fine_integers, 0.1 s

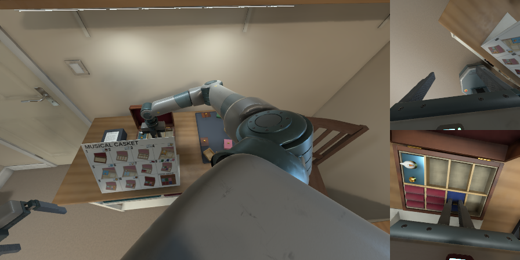R 579 -258 43, -8 7 -99, -70 -72 1, 19. L 530 288 190, 0 0 -100, 0 -100 0, 128. Base. Head -50 52. Camera 105 -59 770, 39 -47 -79, -77 -64 0
57851,-25809,4342,-28715,11685,1646,1885,52953,28787,18967,31404,-9,-39,12800,0,0,0,-8715,9077

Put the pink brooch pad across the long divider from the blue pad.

57822,-25738,5414,-28722,11681,1623,2785,52930,28771,18985,31392,-9,-19,12800,2,-25,1,-8712,9077
